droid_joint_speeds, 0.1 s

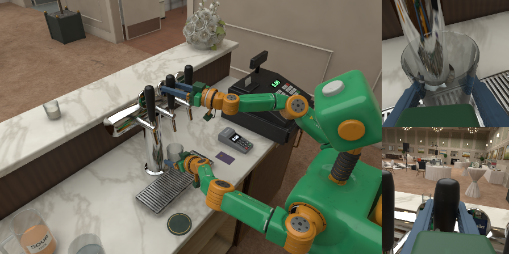R joints 125 -3 -121 53 -136 33 -87, 633 32 473, 97 22 2, 22 -97 -1, 32. L joints 87 8 -118 56 30 -28 89, 629 25 125, 84 -21 -49, -25 -97 -1, 63. Torso joints 884. Camera 34 633 959, 50 -61 -62, -77 -64 1

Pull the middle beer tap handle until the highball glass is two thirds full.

[-0.01, -0.01, 0.00, -0.03, 0.02, -0.01, -0.02, 1.00, 0.00, -0.01, 0.00, -0.02, 0.01, 0.01, -0.01, 0.34, 0.000]
